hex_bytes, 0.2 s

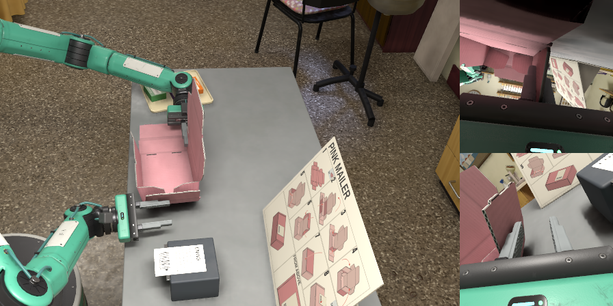R -111 974 874, 98 0 21, 18 47 -87, 39. L -75 1007 1192, 14 34 -93, 98 6 17, 3. Base. Camera 1847, 3 66 75, 100 -5 0

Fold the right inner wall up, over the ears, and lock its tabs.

7CB7027E0806793BB48718187FE8197FA87280AF30800800800
